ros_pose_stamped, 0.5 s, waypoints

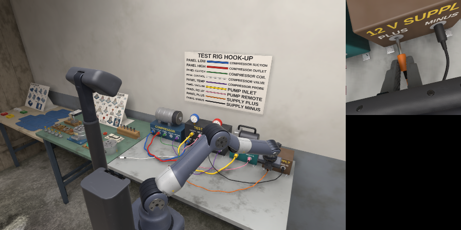R 626 -386 868, 50 0 -87, 0 -100 0, 13. Base. Camera -466 -441 1643, 77 49 -41, 52 -85 -3
pose: {position: {x: 0.6262, y: -0.3862, z: 0.8680}, orientation: {x: 0.967, y: -0.001, z: 0.256, w: 0.000}}
gripper: {position: 0.0134}
base: {forward: 0.0000, left: 0.0000, turn_left: 0.000}

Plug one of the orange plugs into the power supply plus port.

pose: {position: {x: 0.6387, y: -0.3863, z: 0.8691}, orientation: {x: 0.967, y: 0.000, z: 0.255, w: 0.000}}
gripper: {position: 0.0004}
